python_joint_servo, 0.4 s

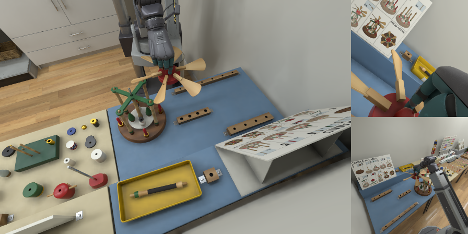R joints -11 128 95 1 -91 -1, 598 128 1124, 0 0 -100, 97 22 0, 3, tips 15 31 121, 16 65 122, 7 32 70, -8 28 64, -17 31 56. Torso joints 470. Base. Camera 1079 142 1549, -53 0 -85, 7 100 -5
arm.servo_j([-0.193, 2.234, 0.095, 0.023, -1.590, -0.024])
arm.gripper.move(0.003)
arm.move_thumb(0.015, 0.031, 0.121)
arm.move_index(0.016, 0.065, 0.122)
arm.move_middle(0.007, 0.032, 0.070)
arm.move_ring(-0.008, 0.028, 0.064)
arm.move_little(-0.017, 0.031, 0.056)
torso.move(0.470)
base.move(0.000, 0.000, 0.000)

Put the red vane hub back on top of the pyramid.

arm.servo_j([0.021, 2.243, 0.111, 0.160, -1.618, -0.216])
arm.gripper.move(0.000)
arm.move_thumb(0.016, 0.043, 0.117)
arm.move_index(0.017, 0.052, 0.120)
arm.move_middle(0.007, 0.032, 0.071)
arm.move_ring(-0.008, 0.029, 0.063)
arm.move_little(-0.016, 0.031, 0.057)
